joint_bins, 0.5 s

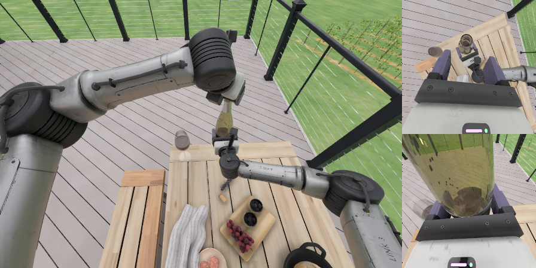R joints 68 28 -98 100 -19 -69 -81, 629 -70 1104, 98 10 -16, 11 -99 4, 75. L joints 100 16 -80 95 72 -80 52, 575 -45 1365, 53 -27 -80, -46 -89 0, 68. Torso joints 501. Base. Head 4 54. Camera 232 4 1641, 58 4 -81, 6 -100 0

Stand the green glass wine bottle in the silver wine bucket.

128 130 130 131 129 128 131 177 128 128 128 128 128 128 128 184 128 128 128 128 128 128
